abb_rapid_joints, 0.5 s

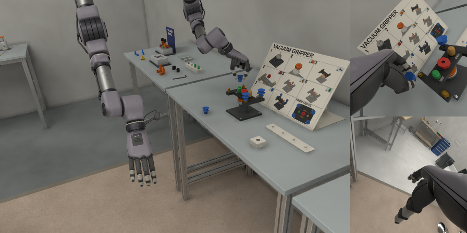R joints 43 -5 10 164 17 -164, 615 -96 44, 0 0 -100, 100 0 0, 96, tips 15 -12 123, 26 105 124, 5 106 125, -16 106 122, -40 102 103. L joints -43 16 116 -28 -72 96, 183 433 149, 1 2 -100, -25 -97 -2, 17, tips 15 -30 124, 22 -62 125, 5 -62 125, -12 -43 57, -28 -40 52. Torso joints 715. Base. Camera 1408 -143 640, -87 17 -46, 23 97 -8
T_ROB_R: MoveAbsJ [43.2,-4.6,9.9,164.0,16.7,-164.1], vmax, fine, tool0;
T_ROB_R: g_MoveTo 96.0;
T_ROB_R: Set_thumb [15.0,-12.0,123.1];
T_ROB_R: Set_index [25.9,105.4,124.4];
T_ROB_R: Set_middle [5.0,106.2,125.3];
T_ROB_R: Set_ring [-16.1,106.2,121.7];
T_ROB_R: Set_little [-39.7,102.0,103.2];
T_ROB_L: MoveAbsJ [-42.7,15.6,116.1,-28.3,-71.6,95.6], vmax, fine, tool0;
T_ROB_L: g_MoveTo 16.6;
T_ROB_L: Set_thumb [14.9,-30.4,123.6];
T_ROB_L: Set_index [21.8,-62.1,125.2];
T_ROB_L: Set_middle [5.0,-61.8,125.1];
T_ROB_L: Set_ring [-11.7,-42.8,57.1];
T_ROB_L: Set_little [-27.6,-39.7,51.7];
Set_torso [715.2];
Set_base [0.0,0.0,0.0];

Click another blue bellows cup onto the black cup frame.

T_ROB_R: MoveAbsJ [43.2,-4.6,9.9,163.9,16.7,-164.0], vmax, fine, tool0;
T_ROB_L: MoveAbsJ [-51.4,28.4,116.9,-26.0,-48.8,83.6], vmax, fine, tool0;
T_ROB_L: g_MoveTo 1.6;
T_ROB_L: Set_thumb [16.9,-46.4,118.6];
T_ROB_L: Set_index [20.8,-52.6,122.2];
T_ROB_L: Set_middle [5.0,-54.7,121.1];
T_ROB_L: Set_ring [-11.7,-42.8,56.1];
T_ROB_L: Set_little [-27.6,-40.6,50.5];
